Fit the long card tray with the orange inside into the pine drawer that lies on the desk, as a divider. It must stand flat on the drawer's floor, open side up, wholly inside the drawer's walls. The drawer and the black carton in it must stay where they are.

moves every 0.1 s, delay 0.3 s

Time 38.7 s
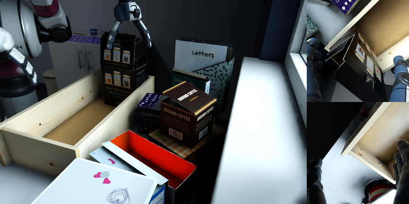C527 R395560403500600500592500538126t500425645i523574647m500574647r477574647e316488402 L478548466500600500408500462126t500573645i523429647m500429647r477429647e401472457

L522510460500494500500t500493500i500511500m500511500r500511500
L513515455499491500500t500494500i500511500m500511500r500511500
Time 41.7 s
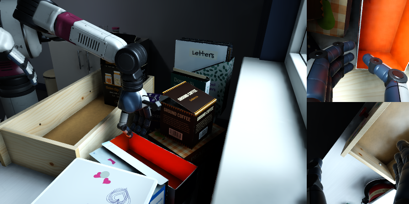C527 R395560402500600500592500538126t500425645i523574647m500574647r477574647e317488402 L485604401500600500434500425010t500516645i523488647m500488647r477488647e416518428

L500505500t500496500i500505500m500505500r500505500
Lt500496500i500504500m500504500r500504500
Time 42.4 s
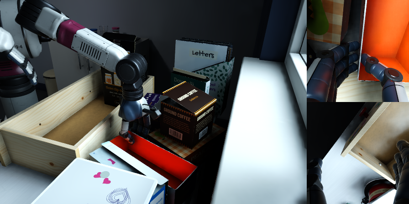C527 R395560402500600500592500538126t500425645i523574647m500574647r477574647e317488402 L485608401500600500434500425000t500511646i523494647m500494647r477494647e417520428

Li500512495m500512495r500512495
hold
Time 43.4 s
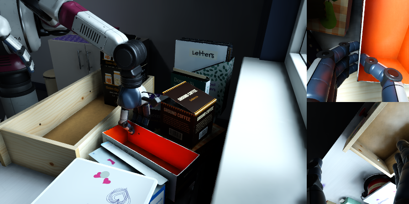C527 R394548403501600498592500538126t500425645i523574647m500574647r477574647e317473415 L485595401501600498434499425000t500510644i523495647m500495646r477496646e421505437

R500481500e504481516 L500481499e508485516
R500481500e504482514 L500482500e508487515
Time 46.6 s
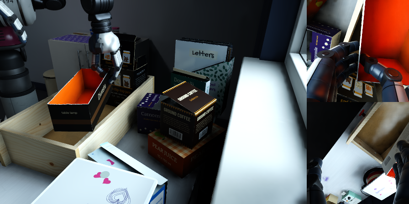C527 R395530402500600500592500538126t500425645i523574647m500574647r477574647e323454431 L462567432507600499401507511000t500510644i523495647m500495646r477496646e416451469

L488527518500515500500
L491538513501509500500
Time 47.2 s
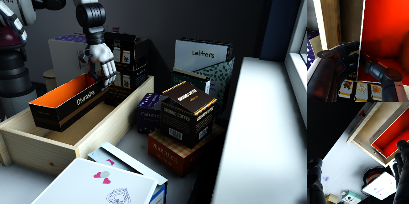C527 R395530402500600500592500538126t500425645i523574647m500574647r477574647e323454432 L455584442508600497408509538000t500510644i523495647m500495646r477496646e423455468

hold
Lr500510496
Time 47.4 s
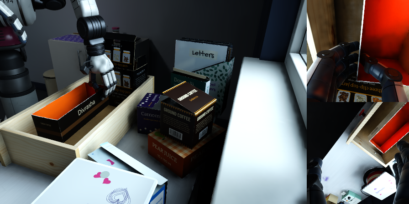C527 R395530402500600500592500538126t500425645i523574647m500574647r477574647e323454432 L455591442508600497408509538000t500510644i523495647m500495646r477496646e426460466

hold
hold
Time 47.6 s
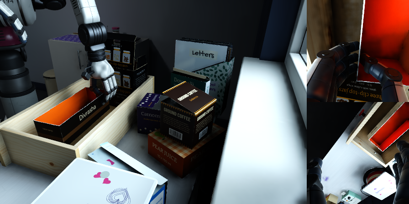C527 R395530402500600500592500538126t500425645i523574647m500574647r477574647e323454432 L455593442508600497408509538000t500510644i523495647m500495646r477496646e427462465

L500509500501500503500
L500517500502500505500
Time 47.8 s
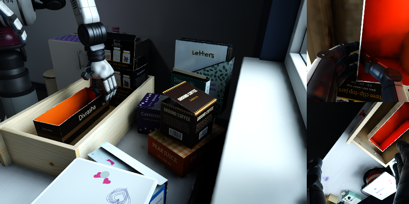C527 R395530402500600500592500538126t500425645i523574647m500574647r477574647e323454432 L455593442508600497408509538000t500510644i523495646m500495646r477495646e427462465

L500521500502499506500
L500520500501499505500
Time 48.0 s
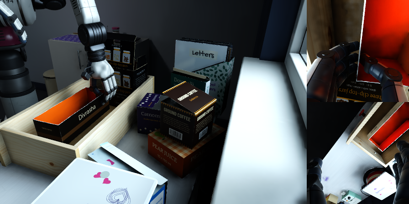C527 R395530402500600500592500538126t500425645i523574647m500574647r477574647e323454432 L455594442507600497408507538000t500510644i523495646m500495646r477495646e428463465

L500516501501500503500
L500511501
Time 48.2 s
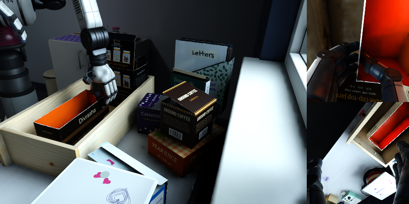C527 R395530402500600500592500538126t500425645i523574647m500574647r477574647e323454432 L455599442503600499407503538000t500510644i523495646m500495646r477495646e431467464

L500506500
hold
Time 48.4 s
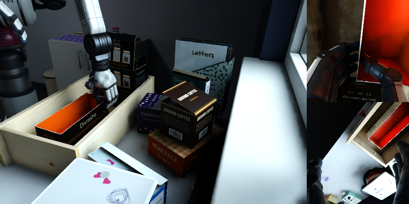C527 R395530402500600500592500538126t500425645i523574647m500574647r477574647e323454432 L455603443500600500407500537000t500510644i523495646m500495646r477495646e434470463

hold
hold
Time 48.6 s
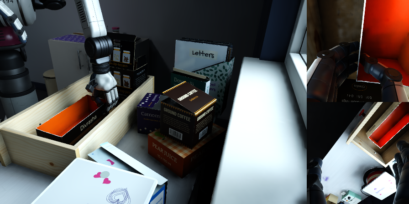C527 R395530402500600500592500538126t500425645i523574647m500574647r477574647e323454432 L455604443500600500407500538000t500510644i523495646m500495646r477495646e434472463

L499500500t500489495i500506497m500506498r500505498
L499501500t500499500i500501500m500501500r500501500
L500500500t500501500i500499500m500499500r500499500
L500499500t500502500i500497500m500497500r500497500
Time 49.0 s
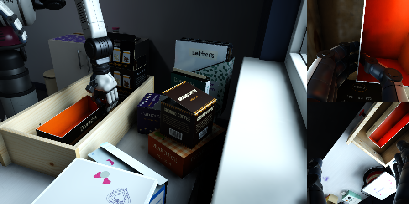C527 R395530402500600500592500538126t500425645i523574647m500574647r477574647e323454432 L455604443500600500407500538000t500510644i523495646m500495646r477495646e434472463

L500496500t500503499i500496499m500496499r500496499
L500491500t500508499i500490499m500490499r500491499
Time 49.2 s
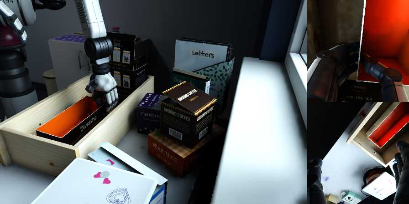C527 R395530402500600500592500538126t500425645i523574647m500574647r477574647e323454432 L454605443500600500407500538000t500511645i523494647m500495647r477495647e434472463

L500481500t500516500i500482500m500482500r500482500
L500470500t500519500i500483500m500483500r500483500
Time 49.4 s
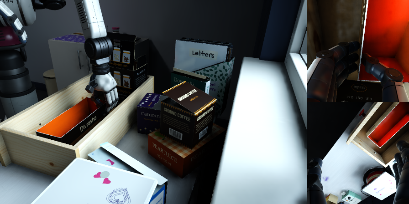C527 R395530402500600500592500538126t500425645i523574647m500574647r477574647e323454432 L454604443500600500407500538003t500513645i523492647m500492647r477492647e434471463

L500459500t500513501i500485501m500485501r500484501
L500452500i500491500m500491500r500491500
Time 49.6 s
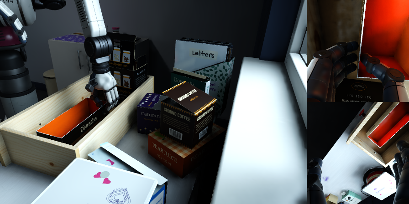C527 R395530402500600500592500538126t500425645i523574647m500574647r477574647e323454432 L454600442500600500407500538016t500519644i523485646m500485646r477485646e433468464

L500451500t500503500
L500455500
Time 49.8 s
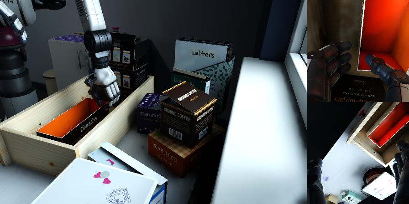C527 R395530402500600500592500538126t500425645i523574647m500574647r477574647e323454431 L454595443500600500407500538033t500527645i523476646m500476646r477477646e430462467

L500466500
L500477500
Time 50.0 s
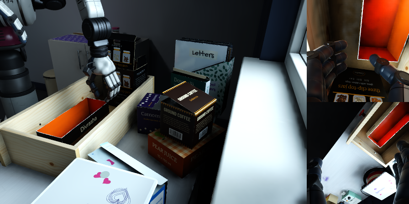C527 R395530402500600500592500538126t500425645i523574647m500574647r477574647e323454431 L454584442500600499407500538042t500531645i523471647m500471647r477471647e426454471

L501488500
hold
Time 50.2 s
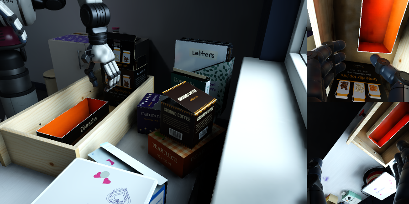C527 R395530402500600500592500538126t500425645i523574647m500574647r477574647e323454431 L454575443500600499407500538044t500532645i523470646m500470646r477470646e423449474

hold
hold
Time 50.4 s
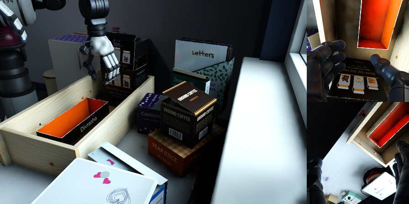C527 R395530402500600500592500538126t500425645i523574647m500574647r477574647e323454431 L454571443500600500407500537045t500532645i523470646m500470646r477470646e422448476

hold
hold
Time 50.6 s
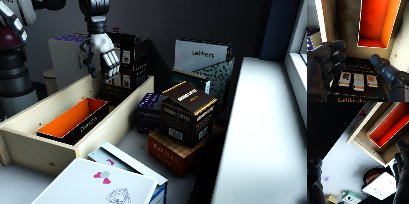C527 R395530402500600500592500538126t500425645i523574647m500574647r477574647e323454432 L455570443500600500407500537045t500532645i523470646m500470646r477470646e422448476

hold
hold
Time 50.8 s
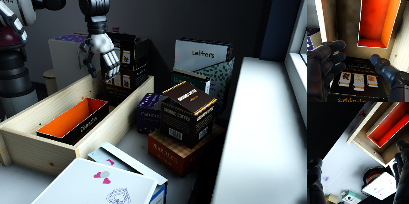C527 R395530402500600500592500538126t500425645i523574647m500574647r477574647e323454432 L455571443500600500407500537045t500532645i523470646m500470646r477470646e422448476

hold
hold
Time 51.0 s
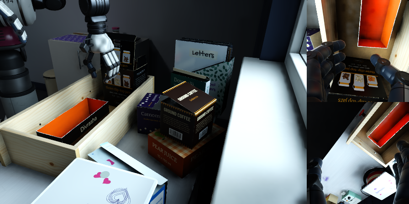C527 R395530402500600500592500538126t500425645i523574647m500574647r477574647e323454432 L455571443500600500407500537045t500532645i523470646m500470646r477470646e422448476

hold
hold
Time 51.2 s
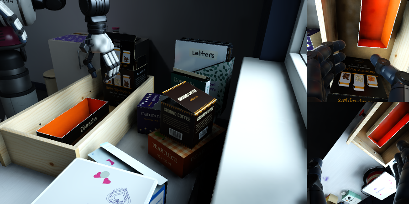C527 R395530402500600500592500538126t500425645i523574647m500574647r477574647e323454432 L455571443500600500407500537045t500532645i523470646m500470646r477470646e422448476

hold
hold
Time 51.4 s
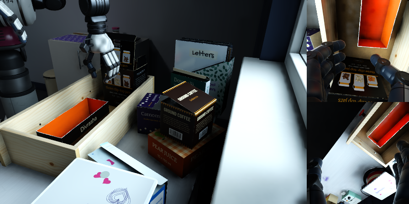C527 R395530402500600500592500538126t500425645i523574647m500574647r477574647e323454432 L455571443500600500407500537045t500532645i523470646m500470646r477470646e422448476

done
